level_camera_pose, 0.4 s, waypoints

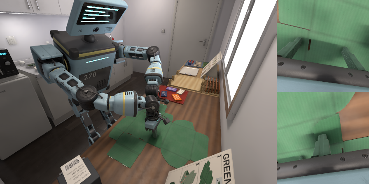R 98 561 496, 15 98 -9, -49 0 -87, 0. L 116 570 647, 15 99 -8, -48 0 -88, 109. Base. Camera 586, 0 49 87, 100 0 0
R525640374515598491451500413000 L529643412515599492452500412109 B500500500

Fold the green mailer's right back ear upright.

R513634377516599496476500403000 L529646412516599494451503413110
